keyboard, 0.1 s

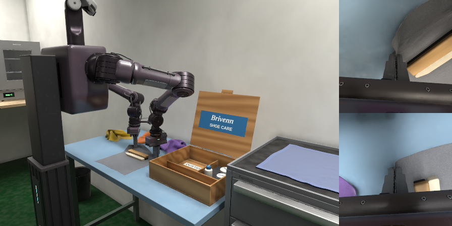R -74 509 1232, 0 100 0, -80 -1 -59, 2. L -202 488 1354, 0 100 0, 2 0 -100, 2. Base. Camera 523, 0 21 98, 100 0 0

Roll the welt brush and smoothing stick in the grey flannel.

R> r3 s1 x2 L> a2 r2 e2 z2
